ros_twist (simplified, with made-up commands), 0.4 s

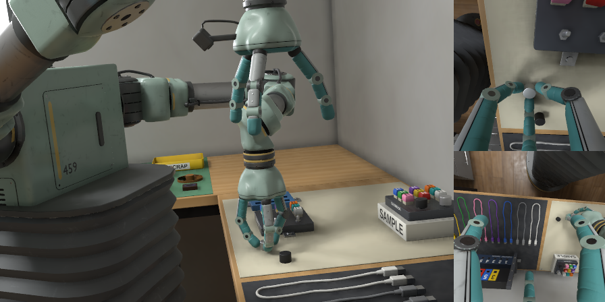R 452 -18 286, 0 0 -100, 0 100 0, 142, tips 0 -82 147, 71 41 147, -71 41 147. L 360 186 18, 0 0 -100, 52 85 0, 23, tips 0 20 147, 16 -10 147, -17 -10 147. Base. Camera 662 -716 374, -37 91 -18, 93 36 -9

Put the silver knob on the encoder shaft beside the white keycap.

right_twist: {linear: {x: 0.000, y: 0.000, z: 0.000}, angular: {x: 0.00, y: 0.00, z: 0.00}}
right_gripper: {position: 0.142}
right_thumb: {thumb_x: 0.000, thumb_y: 0.000, thumb_z: 0.000}
right_index: {index_x: 0.000, index_y: 0.000, index_z: 0.000}
right_middle: {middle_x: 0.000, middle_y: 0.000, middle_z: 0.000}
left_twist: {linear: {x: 0.000, y: 0.000, z: 0.000}, angular: {x: 0.00, y: 0.00, z: 0.00}}
left_gripper: {position: 0.003}
left_thumb: {thumb_x: 0.000, thumb_y: -0.014, thumb_z: -0.007}
left_index: {index_x: -0.014, index_y: 0.010, index_z: -0.010}
left_middle: {middle_x: 0.014, middle_y: 0.007, middle_z: -0.007}
cmd_vel: {linear: {x: 0.000, y: 0.000}, angular: {z: 0.000}}
